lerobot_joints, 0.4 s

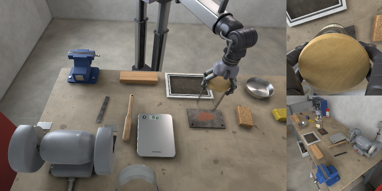R joints -69 225 246 0 -90 -52, 398 886 199, 0 0 -100, -51 86 0, 85, tips 19 -51 147, 18 50 147, -18 50 146, -18 -50 147. Torso joints 958. Camera 1013 1024 796, -45 -42 -78, -72 70 4
{"j1.pos": -68.5, "j2.pos": 225.4, "j3.pos": 246.1, "j4.pos": 0.0, "j5.pos": -90.0, "j6.pos": -52.3, "grip.pos": 68, "thumb_x.pos": 19.2, "thumb_y.pos": -51.2, "thumb_z.pos": 146.6, "index_x.pos": 18.4, "index_y.pos": 50.2, "index_z.pos": 146.6, "middle_x.pos": -18.4, "middle_y.pos": 50.1, "middle_z.pos": 146.4, "ring_x.pos": -18.4, "ring_y.pos": -50.4, "ring_z.pos": 146.6, "t1.pos": 958.1}

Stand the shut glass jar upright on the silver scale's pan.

{"j1.pos": -62.8, "j2.pos": 235.9, "j3.pos": 255.9, "j4.pos": -0.3, "j5.pos": -90.0, "j6.pos": -64.6, "grip.pos": 56, "thumb_x.pos": 18.8, "thumb_y.pos": -17.2, "thumb_z.pos": 141.6, "index_x.pos": 18.4, "index_y.pos": -0.3, "index_z.pos": 134.6, "middle_x.pos": -18.4, "middle_y.pos": -0.9, "middle_z.pos": 133.5, "ring_x.pos": -18.4, "ring_y.pos": -0.1, "ring_z.pos": 134.3, "t1.pos": 958.2}
